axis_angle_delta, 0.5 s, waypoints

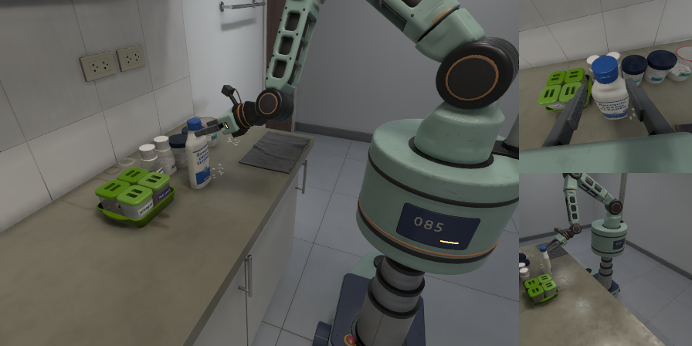R 102 -617 195, 3 -91 -41, -100 -4 1, 58. Camera 776 -162 537, -79 -33 -52, -39 92 0

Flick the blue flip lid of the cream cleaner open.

position: -0.1 0.4 0.0; rotation: -0.70 -0.06 -0.71 2.7
